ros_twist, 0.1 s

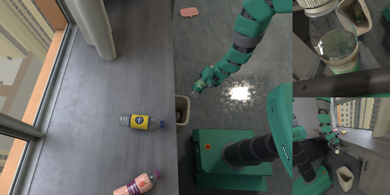R 340 -331 747, 30 -15 -94, -81 47 -34, 58. Camera 595 165 1576, 6 -43 -90, -100 -4 -5

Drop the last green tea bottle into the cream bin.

twist: {linear: {x: 0.012, y: -0.051, z: -0.237}, angular: {x: -0.23, y: 0.08, z: 0.36}}
gripper: {position: 0.048}
